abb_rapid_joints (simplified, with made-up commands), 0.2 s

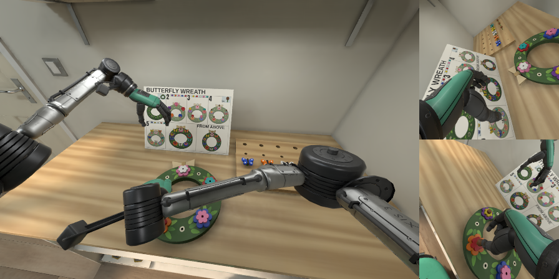R joints 81 4 -91 116 38 -91 84, 320 165 84, 0 1 -100, 90 43 0, 11, tips 15 28 125, 16 66 125, 6 43 74, -10 41 65, -21 39 59. L joints 88 37 -60 50 103 -90 -69, 620 251 178, 1 0 -100, -14 99 0, 78, tips 15 0 124, 21 -93 125, 4 -93 125, -12 -93 122, -27 -91 108. Torso joints 239. Base. Head 3 32. Camera 147 5 482, 78 4 -63, 5 -100 -1
T_ROB_R: MoveAbsJ [81.3,3.8,-90.8,116.3,37.6,-91.5,84.3], v10, fine, tool0;
T_ROB_R: g_MoveTo 11.1;
T_ROB_R: Set_thumb [15.1,28.4,124.7];
T_ROB_R: Set_index [15.6,65.7,125.4];
T_ROB_R: Set_middle [6.1,43.2,74.2];
T_ROB_R: Set_ring [-9.8,40.9,65.3];
T_ROB_R: Set_little [-21.4,39.1,59.3];
T_ROB_L: MoveAbsJ [88.0,36.8,-60.1,49.5,103.2,-90.5,-69.4], v10, fine, tool0;
T_ROB_L: g_MoveTo 77.7;
T_ROB_L: Set_thumb [15.2,-0.2,124.3];
T_ROB_L: Set_index [20.8,-93.2,125.4];
T_ROB_L: Set_middle [3.6,-92.8,125.3];
T_ROB_L: Set_ring [-12.4,-93.2,121.9];
T_ROB_L: Set_little [-26.7,-91.3,108.3];
Set_torso [239.3];
Set_base [0.0,0.0,0.0];
Set_head [2.9,31.5];

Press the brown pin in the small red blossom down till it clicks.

T_ROB_R: MoveAbsJ [80.4,3.8,-92.0,115.7,36.3,-90.4,84.5], v50, fine, tool0;
T_ROB_R: Set_thumb [15.3,28.4,124.7];
T_ROB_R: Set_index [15.5,65.4,125.3];
T_ROB_R: Set_middle [5.8,43.8,74.0];
T_ROB_R: Set_ring [-9.8,40.0,65.7];
T_ROB_R: Set_little [-21.2,39.2,59.1];
T_ROB_L: MoveAbsJ [88.0,36.7,-60.1,49.4,103.2,-90.5,-69.4], v10, fine, tool0;
T_ROB_L: g_MoveTo 77.9;
T_ROB_L: Set_thumb [15.2,0.2,124.4];
T_ROB_L: Set_index [20.7,-93.2,125.0];
T_ROB_L: Set_middle [3.7,-92.8,125.2];
T_ROB_L: Set_ring [-12.4,-93.4,121.9];
T_ROB_L: Set_little [-27.4,-94.7,106.6];
